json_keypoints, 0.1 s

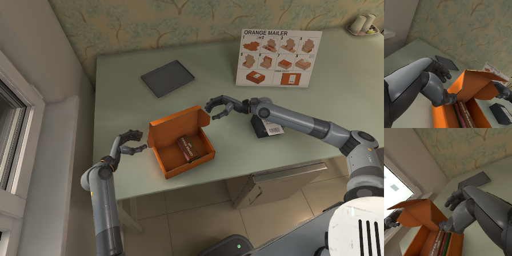R 643 -74 1176, -5 94 -33, 100 5 -1, 40, tips 17 19 123, 26 75 124, 6 75 125, -15 76 121. L 631 248 1177, 1 -95 -32, -100 -1 0, 40, tips 17 -18 123, 26 -75 124, 6 -75 125, -15 -76 121. Base. Camera 155 260 1938, 49 -24 -84, -42 -91 2
{"right": {"points": [648.9, -186.8, 1215.5, 612.8, -75.1, 1176.3, 672.8, -72.1, 1175.7], "thumb": [16.9, 18.6, 123.4], "index": [26.1, 75.1, 124.4], "middle": [5.6, 75.2, 124.5], "ring": [-15.2, 75.8, 120.6]}, "left": {"points": [629.5, 361.2, 1215.7, 600.6, 247.4, 1176.7, 661.0, 248.0, 1176.8], "thumb": [16.7, -18.3, 123.2], "index": [26.1, -75.0, 124.4], "middle": [5.6, -75.4, 124.7], "ring": [-15.1, -75.5, 120.7]}, "base": [0.0, 0.0, 0.000]}

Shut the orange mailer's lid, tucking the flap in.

{"right": {"points": [671.6, -177.1, 1205.9, 622.6, -66.2, 1176.5, 690.5, -57.6, 1175.4], "thumb": [16.9, 14.9, 123.4], "index": [26.1, 78.7, 124.4], "middle": [5.6, 78.8, 124.5], "ring": [-15.2, 79.5, 120.6]}, "left": {"points": [657.0, 354.3, 1205.3, 613.1, 241.0, 1176.5, 681.8, 235.4, 1176.3], "thumb": [16.8, -14.6, 123.2], "index": [26.1, -78.6, 124.4], "middle": [5.6, -79.0, 124.6], "ring": [-15.1, -78.8, 120.7]}, "base": [-0.1, 0.0, 0.000]}
